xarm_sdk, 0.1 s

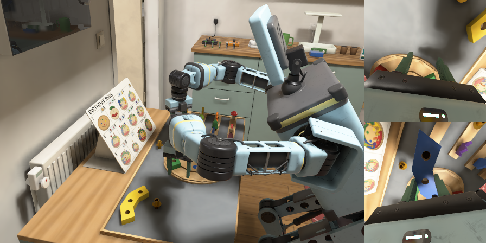R 596 -123 135, 0 0 -100, -73 -68 0, 44. L 527 158 73, 0 0 -100, 100 -3 0, 60. Base. Camera 330 1111 781, 18 -88 -45, -98 -21 3
right.set_servo_cartesian([595.5, -123.0, 135.0, 179.8, -0.2, -47.3])
right.set_gripper_position(336)
left.set_servo_cartesian([527.0, 157.6, 73.2, -179.8, 0.1, 88.1])
left.set_gripper_position(465)
base.move(0.0, 0.0, 0.0)

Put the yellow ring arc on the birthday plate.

right.set_servo_cartesian([562.2, -60.9, 124.0, 180.2, 0.4, -32.3])
right.set_gripper_position(259)
left.set_servo_cartesian([575.5, 209.1, 68.2, -180.0, -0.3, 87.6])
base.move(0.0, 0.1, 0.0)
